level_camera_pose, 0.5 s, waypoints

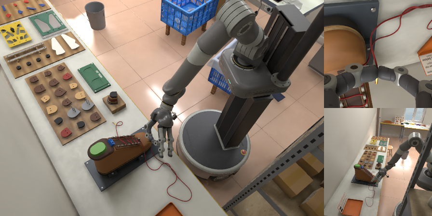R 4 1017 503, -33 73 -59, 61 -31 -73, 0, tips 0 -11 158, 30 105 171, 0 8 160, -30 106 171. Base. Camera 1128, 4 82 57, 100 -5 0
R501754376467573441561469427000t500500500i500500500m500500500r500500500 B500500500

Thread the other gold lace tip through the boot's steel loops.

R500753375462566435500429429000t500502498m500496498
